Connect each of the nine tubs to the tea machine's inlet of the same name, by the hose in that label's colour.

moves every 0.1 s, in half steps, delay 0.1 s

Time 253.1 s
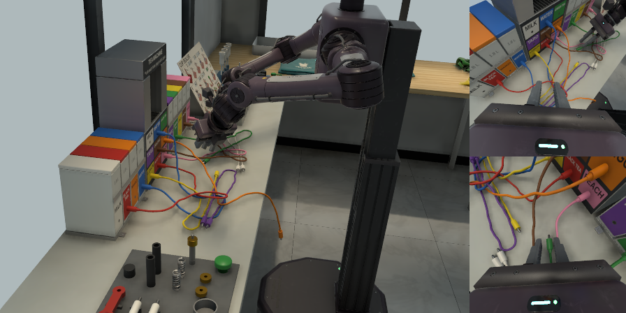C526 R486695667468582452417500556024e562618749 L485650580466574557586500552024e575576509

L502498504
R503498502 L503500507
hold
hold
hold
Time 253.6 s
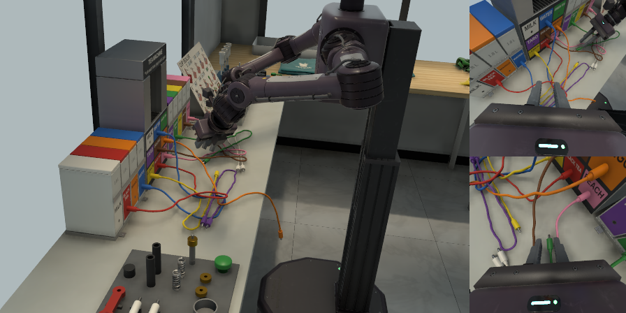C526 R486695667468582452417500556024e562618749 L485650581466574557586500552024e575577509

R507500511
R512502522
R513512525
R512522522
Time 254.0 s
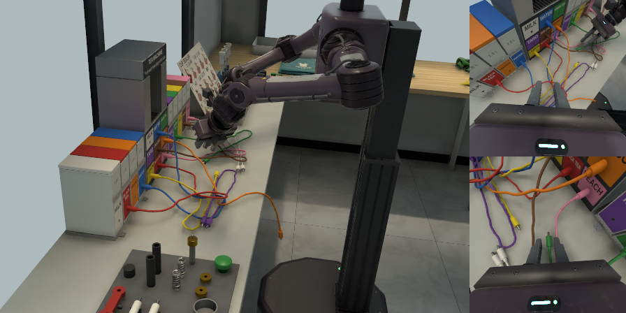C526 R487695670468582453417500556024e564617750 L485650581466574557586500552024e575577509

R508532514
R501536503
R496530491
R493520484
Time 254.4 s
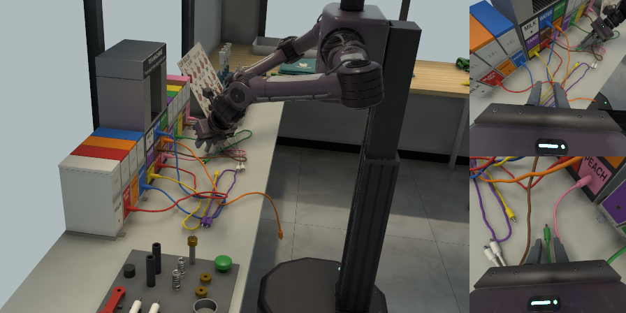C526 R488702672468582452417500556024e565619750 L485650581466574557586500552024e575577509

R490514482
R491514485
R493512489
R495506492
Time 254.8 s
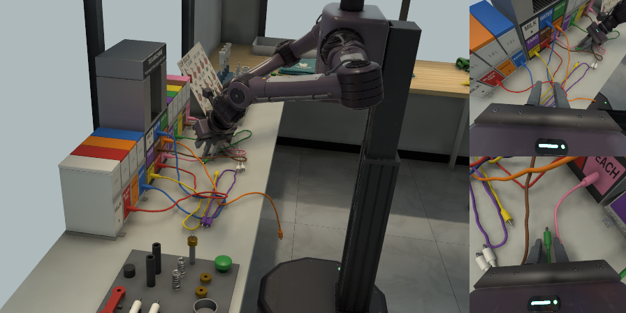C526 R486706669468582452417500556024e562622746 L485650581466574557586500552024e575577509

hold
hold
R502498501500500500476
hold
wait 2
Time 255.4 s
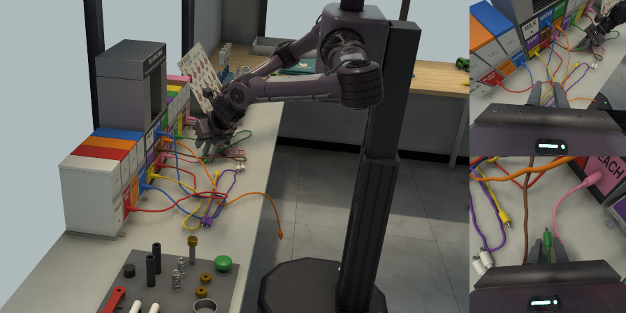C526 R485707668468582453417500556024e561623745 L485650581466574557586500552024e575577509

hold
hold
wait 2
R502500501499500502510
R502500501499500502507
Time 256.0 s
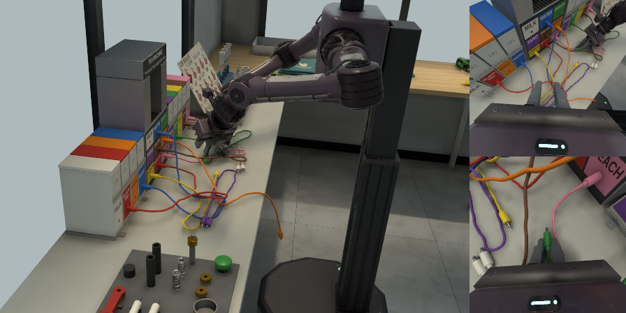C526 R485707668468582453417500556014e561623745 L485650581466574557586500552024e575577509

hold
hold
hold
hold
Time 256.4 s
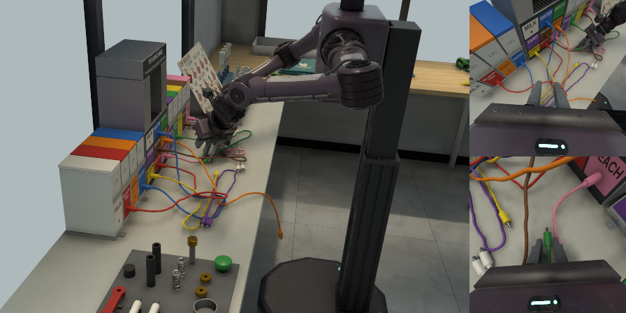C526 R485707668468582452417500556021e562623745 L485650581466574557586500552024e575577509

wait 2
R500498500
R498498496
R497498493
R499498494
R499498497
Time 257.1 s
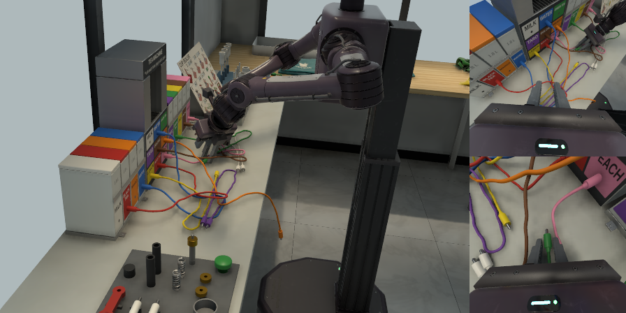C526 R484707667468582452417500556021e561623745 L485650581466574557586500552024e575577509

hold
hold
R502498501501500498479
hold
hold
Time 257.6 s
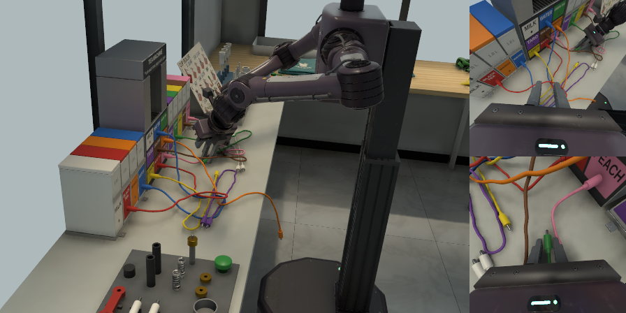C526 R484707666468582453417500556021e561623744 L485650581466574557586500552024e575577509

hold
hold
hold
hold
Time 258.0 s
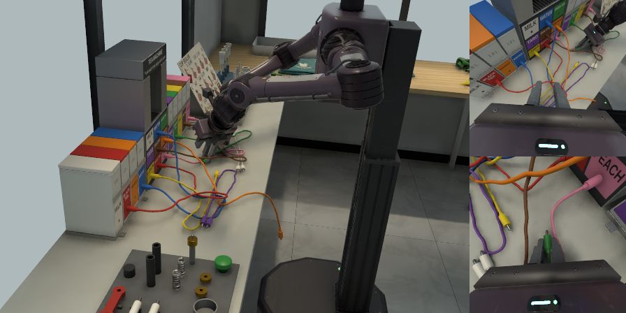C526 R484707666469582453417500556014e560623744 L485650581466574557586500552024e575577509

hold
R508486510
R515468521
R524444534499502502500
R530424542500504500500e531456549
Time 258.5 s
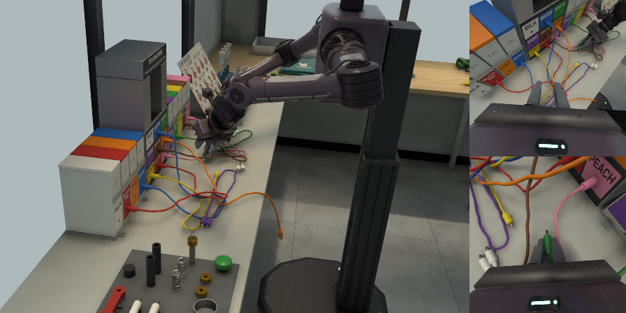C526 R486702669468582453417500556014e562621747 L485650581466574557586500552024e575577509

R522416533499514502500
R508416514496524502500
R494432491496532502500
R480446476495534504500
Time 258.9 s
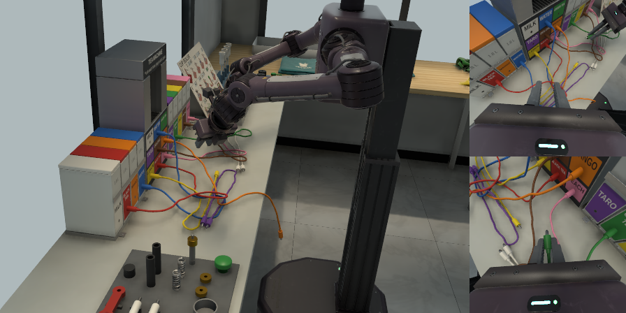C526 R489685675461581457426500567014e569613756 L485650581466574557586500552024e575577509

R475456468497534505500
R473460467497536505500
R473458467497536505500
R477460469497536505500
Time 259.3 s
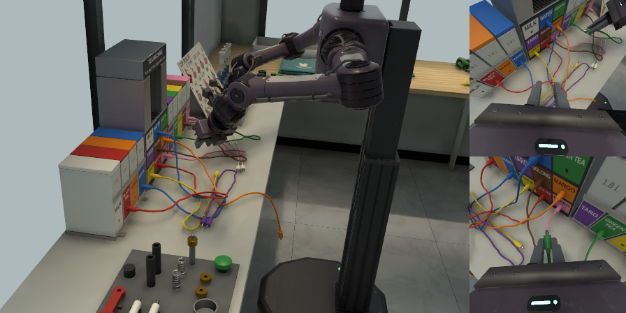C526 R483675667448578467447500585014e566616753 L485650581466574557586500552024e575577509

R477460469497536505500e458514462
R477460469499534506500
R474462470500534504500
R475464473500536504500
